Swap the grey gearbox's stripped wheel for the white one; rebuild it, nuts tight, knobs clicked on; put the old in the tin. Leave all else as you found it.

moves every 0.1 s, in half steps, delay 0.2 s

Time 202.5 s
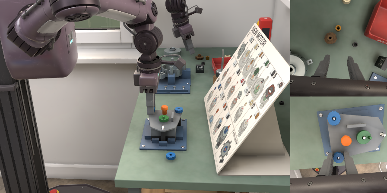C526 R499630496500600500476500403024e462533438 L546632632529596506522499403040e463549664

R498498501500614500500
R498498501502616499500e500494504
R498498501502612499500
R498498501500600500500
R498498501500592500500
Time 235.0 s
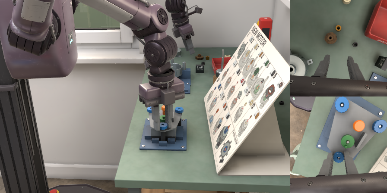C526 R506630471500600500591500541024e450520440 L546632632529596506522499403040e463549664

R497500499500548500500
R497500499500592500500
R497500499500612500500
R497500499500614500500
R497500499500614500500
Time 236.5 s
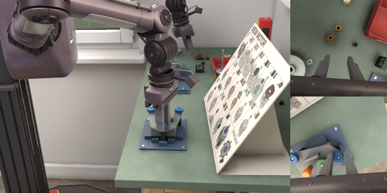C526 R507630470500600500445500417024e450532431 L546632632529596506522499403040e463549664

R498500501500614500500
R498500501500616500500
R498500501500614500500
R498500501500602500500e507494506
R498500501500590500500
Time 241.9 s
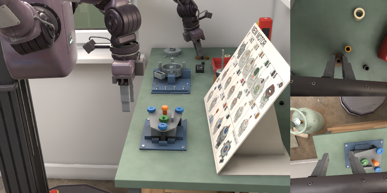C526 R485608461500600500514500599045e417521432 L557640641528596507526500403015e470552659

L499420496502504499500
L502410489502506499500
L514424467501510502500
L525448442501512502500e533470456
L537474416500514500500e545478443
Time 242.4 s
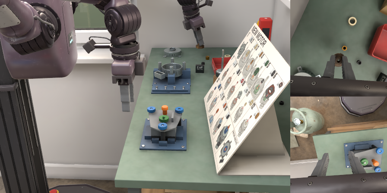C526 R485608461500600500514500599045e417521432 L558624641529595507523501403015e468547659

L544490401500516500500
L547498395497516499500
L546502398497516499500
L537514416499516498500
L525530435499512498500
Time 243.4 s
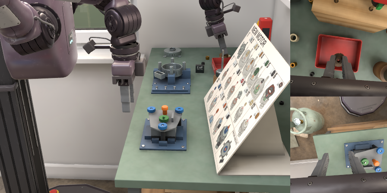C526 R485608461500600500514500599045e417521432 L576626602530596500499500400015e488547633

hold
L498516501
L498534501
L498544501
L498542501
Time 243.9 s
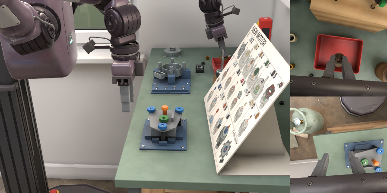C526 R485608461500600500514500599045e417521432 L576628602530595500499500400015e488548633

L498532501
L496520501
L496508501
L496502501500500500512
hold
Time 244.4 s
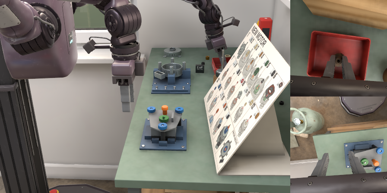C526 R485608461500600500514500599045e417521432 L576639602530595500499500400015e489553633

L498498501
hold
hold
hold
hold
hold
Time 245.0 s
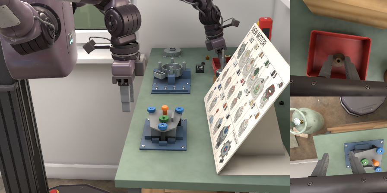C526 R485608461500600500514500599045e417521432 L576639602530595500499500400027e489553633

hold
hold
L499500503
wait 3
L496476501
L496452501
L498430501
L496418501e493456488
L494408502e491452486
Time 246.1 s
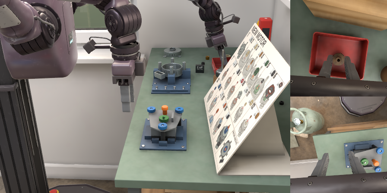C526 R485608461500600500514500599045e417521432 L576634602530595500499500400027e488551633

L485406501500500500518
L463424503
L441446502
L425472504
L419490504
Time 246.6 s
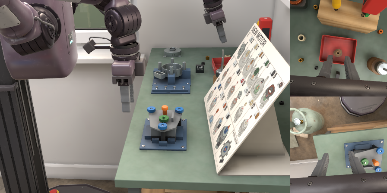C526 R485608461500600500514500599045e417521432 L572611602530595500499500400032e484539635

L431498504e469488537
L451500501e477482519
L475502501e489490506
hold
L498500501
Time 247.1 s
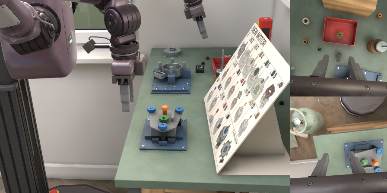C526 R485608461500600500514500599045e417521432 L554607603530595500499500400045e474534647

hold
hold
hold
hold
hold
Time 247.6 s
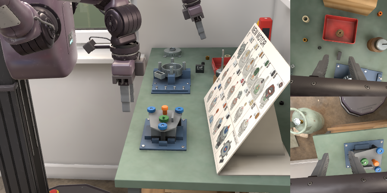C526 R485608461500600500514500599045e417521432 L553607603530595500499500400045e473534647

hold
hold
hold
hold
hold
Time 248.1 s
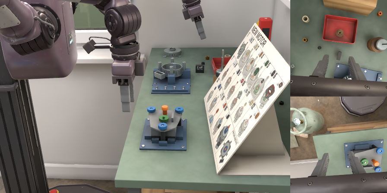C526 R485608461500600500514500599045e417521432 L553607603530595500499500400045e473534647

done
